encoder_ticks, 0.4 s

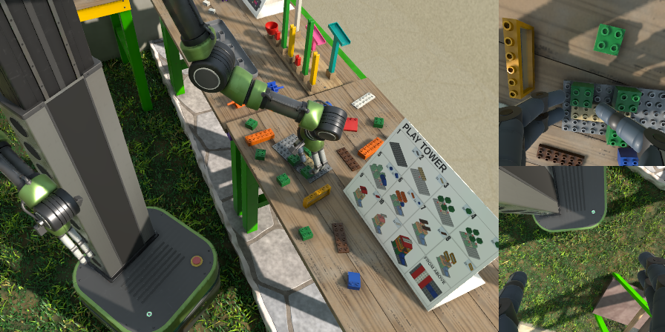R joints 1 -45 112 -1 -107 -1, 72 -222 847, 0 0 -100, 100 0 0, 126, tips 0 -75 146, 12 74 147, -12 74 147. L joints 23 13 61 -23 -103 -38, 436 410 820, 6 -1 -100, -96 28 -6, 35, tips 0 25 143, 12 -27 146, -12 -27 146. Torso joints 788. Base. Camera 823 -417 1942, -37 50 -79, 80 60 0
2063,1538,3321,2038,829,2032,126,0,-75,146,12,74,147,-12,74,147,2307,2201,2744,1788,875,1612,35,0,25,143,12,-27,146,-12,-27,146,788,0,0,2048

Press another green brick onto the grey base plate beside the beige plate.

2063,1538,3320,2038,830,2033,126,0,-75,146,12,74,147,-12,74,147,2306,2200,2748,1788,872,1611,41,0,30,145,12,-29,146,-12,-29,146,788,0,0,2048
